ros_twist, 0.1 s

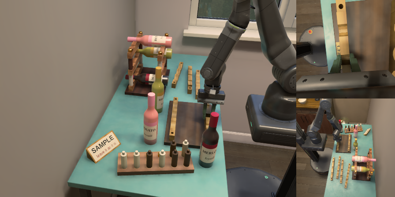R 353 36 55, -1 19 -98, 100 4 0, 22. Base. Camera 452 985 757, 15 -82 -55, -98 -19 1

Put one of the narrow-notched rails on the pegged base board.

twist: {linear: {x: -0.001, y: 0.002, z: 0.023}, angular: {x: 0.00, y: 0.00, z: 0.00}}
gripper: {position: 0.000}
cmd_vel: {linear: {x: 0.000, y: 0.000}, angular: {z: 0.00}}
